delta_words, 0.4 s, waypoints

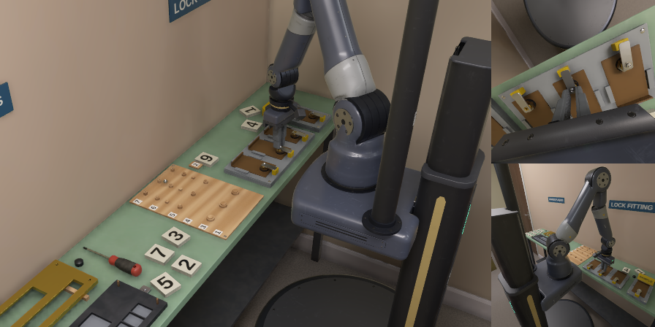R 119 965 1519, 0 100 -1, -61 0 -80, 12. Base. Camera 1008, 1 57 82, 100 -2 0

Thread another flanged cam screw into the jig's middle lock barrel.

R right 4 up 3 near 3 ccw 36 B500500500
